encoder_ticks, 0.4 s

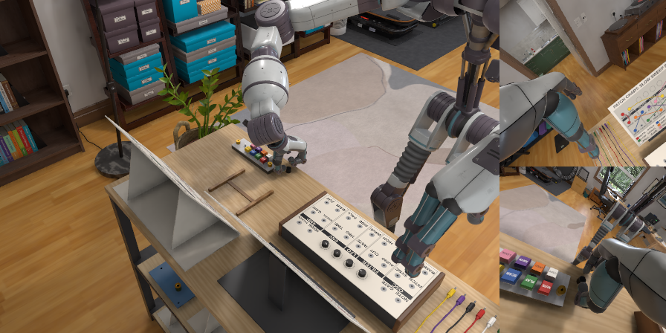R joints 83 37 -95 91 102 -96 -127, 546 -158 15, 0 0 -100, -100 -4 0, 11, tips 24 36 133, 26 80 136, 9 54 93. L joints 99 64 -60 88 73 -80 20, 771 487 483, 0 0 -100, -100 0 0, 119, tips 22 14 152, 30 -130 154, 6 -130 154. Torso joints 534. Base. Camera 1186 669 936, -38 -65 -66, -86 52 -1
2994,2463,970,3083,3204,960,598,11,24,36,133,26,80,136,9,54,93,3171,2776,1371,3047,2877,1133,2280,119,22,14,152,30,-130,154,6,-130,154,534,0,0,2048

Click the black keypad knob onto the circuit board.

2986,2461,969,3076,3197,965,592,11,24,36,133,26,80,136,9,54,93,3171,2776,1370,3048,2877,1133,2280,119,22,14,152,30,-130,154,6,-130,154,534,0,0,2048
